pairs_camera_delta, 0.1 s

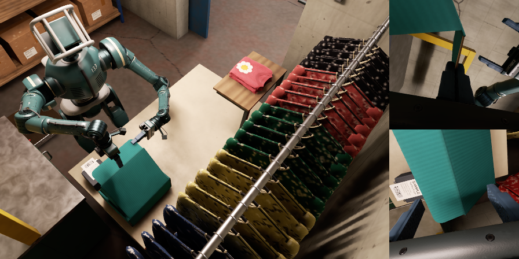R -355 124 1243, 5 59 80, 73 53 -43, 95. L -297 63 1396, -65 63 -42, 13 -45 -88, 2. Base. Camera 1501, 3 -54 -84

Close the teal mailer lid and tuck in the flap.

R: position x=+0 y=+0 z=+0 | L: position x=-1 y=+2 z=+5 rotation rx=-4.4 ry=+4.0 rz=-2.7 grip=-2 | base forward=+0 left=+0 turn_left=+0.0
